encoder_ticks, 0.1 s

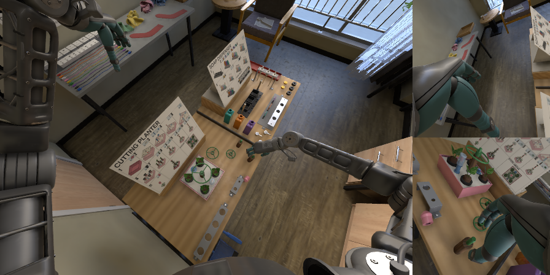R joints 30 71 -67 96 111 -42 -78, 399 -332 133, -1 0 -100, 23 97 0, 57, tips 16 11 124, 23 83 125, 6 83 125, -10 40 66. L joints 79 26 -43 77 50 -94 22, 680 184 600, 0 0 -100, -98 18 0, 96, tips 15 12 123, 21 -106 124, 4 -106 125, -13 -107 122. Torso joints 553. Base. Head -10 66. Camera 219 -10 894, 40 -7 -91, -17 -99 0
2394,2860,1288,3142,3308,1573,1158,57,16,11,124,23,83,125,6,83,125,-10,40,66,2946,2349,1563,2926,2620,979,2299,96,15,12,123,21,-106,124,4,-106,125,-13,-107,122,553,0,0,2048,1936,2798

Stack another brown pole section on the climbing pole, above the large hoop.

2409,2850,1260,3122,3318,1584,1141,57,16,11,124,23,83,125,6,83,125,-10,40,65,2946,2348,1562,2925,2619,979,2299,96,15,12,123,21,-106,124,4,-106,125,-13,-107,122,553,0,0,2048,1938,2797
